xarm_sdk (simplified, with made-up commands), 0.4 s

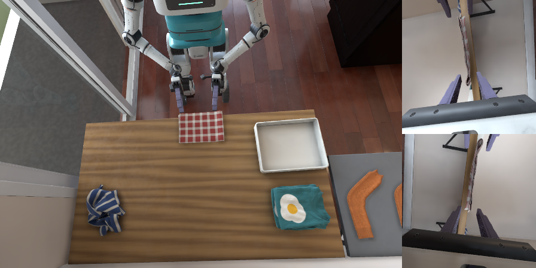R 435 -109 799, 99 12 5, -5 -1 100, 47. L 434 80 799, 99 -12 6, 6 -1 -100, 47. Base. Camera 941 63 1899, -30 -6 -95, 4 100 -7
right.set_servo_cartesian([434.7, -109.0, 799.4, 86.9, -0.3, 97.0])
right.set_gripper_position(312)
left.set_servo_cartesian([434.4, 79.9, 798.9, -86.8, 0.1, -97.1])
left.set_gripper_position(312)
base.move(0.0, 0.0, 0.0)

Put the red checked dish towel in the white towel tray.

right.set_servo_cartesian([465.6, -107.4, 801.0, 87.0, -0.3, 97.0])
right.set_gripper_position(293)
left.set_servo_cartesian([465.3, 80.6, 800.6, -86.9, 0.1, -97.1])
left.set_gripper_position(292)
base.move(0.2, 0.0, 0.0)
